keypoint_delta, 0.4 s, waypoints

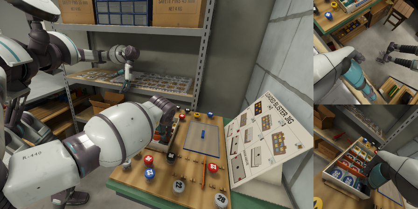R 56 457 582, 7 100 4, 32 -6 95, 0, tips 21 47 152, 32 64 153, 8 64 153. L -280 368 1078, -73 67 13, -52 -67 52, 119, tips 21 14 152, 30 -130 154, 6 -130 154. Base. Camera 1352, 2 44 90, 100 -4 0

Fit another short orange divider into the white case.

R502503500495500500495500500t502525490i498488495m500489494 L500500500 B500500500
